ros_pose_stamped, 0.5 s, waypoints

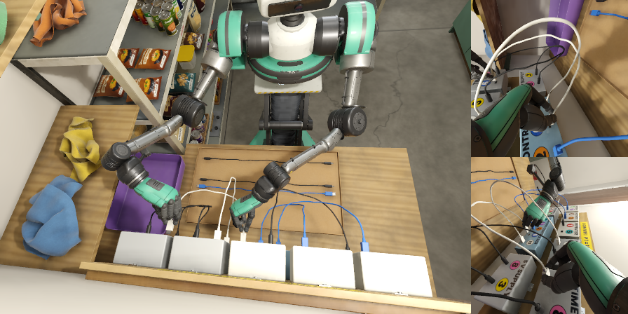R 671 -326 369, 70 3 -72, -1 100 3, 5, tips 15 33 124, 15 60 126, 7 45 63, -10 43 55, -22 42 51. L 656 -141 209, 72 1 -69, -3 100 -1, 0, tips 15 -39 125, 16 -54 126, 6 -45 63, -10 -43 56, -22 -42 51. Base. Camera 770 -41 1034, -40 -16 -90, -9 99 -14
right_pose: {position: {x: 0.6709, y: -0.3256, z: 0.3694}, orientation: {x: 0.002, y: 0.927, z: 0.018, w: 0.375}}
right_gripper: {position: 0.0049}
right_thumb: {thumb_x: 0.0149, thumb_y: 0.0327, thumb_z: 0.1243}
right_index: {index_x: 0.0154, index_y: 0.0601, index_z: 0.1261}
right_middle: {middle_x: 0.0068, middle_y: 0.0452, middle_z: 0.0629}
right_ring: {ring_x: -0.0099, ring_y: 0.0428, ring_z: 0.0555}
right_little: {little_x: -0.0217, little_y: 0.0420, little_z: 0.0506}
left_pose: {position: {x: 0.6560, y: -0.1407, z: 0.2093}, orientation: {x: -0.018, y: 0.919, z: 0.000, w: 0.394}}
left_gripper: {position: 0.0000}
left_thumb: {thumb_x: 0.0152, thumb_y: -0.0392, thumb_z: 0.1250}
left_index: {index_x: 0.0164, index_y: -0.0541, index_z: 0.1262}
left_middle: {middle_x: 0.0064, middle_y: -0.0455, middle_z: 0.0626}
left_ring: {ring_x: -0.0099, ring_y: -0.0431, ring_z: 0.0556}
left_little: {little_x: -0.0217, little_y: -0.0418, little_z: 0.0509}
base: {forward: 0.0000, left: 0.0000, turn_left: 0.000}

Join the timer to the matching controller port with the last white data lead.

right_pose: {position: {x: 0.6763, y: -0.3288, z: 0.3723}, orientation: {x: -0.010, y: 0.935, z: 0.024, w: 0.353}}
right_gripper: {position: 0.0000}
right_thumb: {thumb_x: 0.0154, thumb_y: 0.0420, thumb_z: 0.1225}
right_index: {index_x: 0.0166, index_y: 0.0503, index_z: 0.1233}
right_middle: {middle_x: 0.0066, middle_y: 0.0452, middle_z: 0.0628}
right_ring: {ring_x: -0.0102, ring_y: 0.0422, ring_z: 0.0560}
right_little: {little_x: -0.0210, little_y: 0.0412, little_z: 0.0512}
left_pose: {position: {x: 0.6613, y: -0.1387, z: 0.2121}, orientation: {x: -0.014, y: 0.925, z: -0.017, w: 0.380}}
left_thumb: {thumb_x: 0.0169, thumb_y: -0.0604, thumb_z: 0.1168}
left_index: {index_x: 0.0201, index_y: -0.0325, index_z: 0.1170}
left_middle: {middle_x: 0.0064, middle_y: -0.0447, middle_z: 0.0634}
left_ring: {ring_x: -0.0100, ring_y: -0.0434, ring_z: 0.0554}
left_little: {little_x: -0.0213, little_y: -0.0417, little_z: 0.0509}
base: {forward: -0.0001, left: 0.0001, turn_left: 0.001}
